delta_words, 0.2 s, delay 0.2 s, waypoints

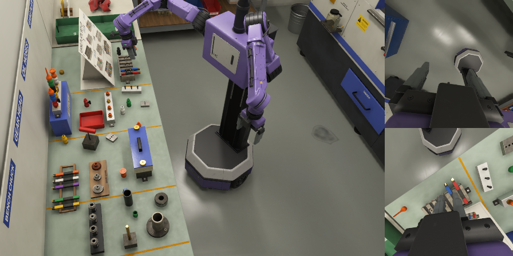R -267 1206 1536, 20 98 -3, -14 0 -99, 21. L 307 1106 910, 0 100 0, -64 0 77, 94. Base. Camera 1351, 4 76 64, 100 -6 0

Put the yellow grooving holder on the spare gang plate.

R left 41 up 39 near 13 tipaway 3 cw 53 tipleft 5 L right 0
